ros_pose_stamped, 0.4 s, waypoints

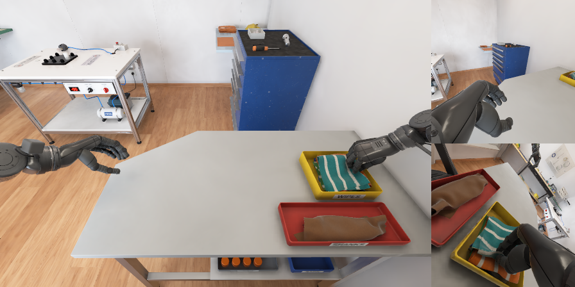R 525 -485 60, 14 -3 -99, 2 100 -3, 0, tips 15 35 124, 22 50 125, 3 49 125, -12 47 121, -28 49 109. L 458 271 170, 4 -65 -75, -98 13 -17, 36, tips 15 -21 124, 21 -73 125, 4 -72 125, -13 -73 121, -28 -75 109. Base. Head 0 40. Camera 102 0 574, 73 0 -68, 0 -100 0
right_pose: {position: {x: 0.5250, y: -0.4853, z: 0.0598}, orientation: {x: 0.008, y: 0.998, z: -0.016, w: 0.068}}
right_gripper: {position: 0.0000}
right_thumb: {thumb_x: 0.0148, thumb_y: 0.0350, thumb_z: 0.1242}
right_index: {index_x: 0.0216, index_y: 0.0497, index_z: 0.1254}
right_middle: {middle_x: 0.0035, middle_y: 0.0491, middle_z: 0.1251}
right_ring: {ring_x: -0.0124, ring_y: 0.0469, ring_z: 0.1213}
right_little: {little_x: -0.0280, little_y: 0.0492, little_z: 0.1093}
left_pose: {position: {x: 0.4580, y: 0.2708, z: 0.1704}, orientation: {x: 0.595, y: -0.724, z: 0.285, w: 0.204}}
left_gripper: {position: 0.0362}
left_thumb: {thumb_x: 0.0151, thumb_y: -0.0213, thumb_z: 0.1240}
left_index: {index_x: 0.0213, index_y: -0.0726, index_z: 0.1254}
left_middle: {middle_x: 0.0039, middle_y: -0.0723, middle_z: 0.1251}
left_ring: {ring_x: -0.0127, ring_y: -0.0727, ring_z: 0.1215}
left_little: {little_x: -0.0277, little_y: -0.0752, little_z: 0.1094}
base: {forward: 0.0000, left: 0.0000, turn_left: 0.000}
head: {pan: 0.001, tilt: 0.697}

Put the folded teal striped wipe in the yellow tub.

right_pose: {position: {x: 0.5252, y: -0.4844, z: 0.0575}, orientation: {x: 0.008, y: 0.998, z: -0.017, w: 0.068}}
right_thumb: {thumb_x: 0.0179, thumb_y: 0.0573, thumb_z: 0.1156}
right_index: {index_x: 0.0196, index_y: 0.0365, index_z: 0.1194}
right_middle: {middle_x: 0.0043, middle_y: 0.0432, middle_z: 0.1221}
right_ring: {ring_x: -0.0124, ring_y: 0.0468, ring_z: 0.1213}
right_little: {little_x: -0.0277, little_y: 0.0497, little_z: 0.1093}
left_pose: {position: {x: 0.4583, y: 0.2710, z: 0.1702}, orientation: {x: 0.595, y: -0.723, z: 0.285, w: 0.205}}
left_gripper: {position: 0.0364}
left_thumb: {thumb_x: 0.0153, thumb_y: -0.0211, thumb_z: 0.1240}
left_little: {little_x: -0.0277, little_y: -0.0753, little_z: 0.1094}
base: {forward: -0.0001, left: 0.0000, turn_left: 0.000}
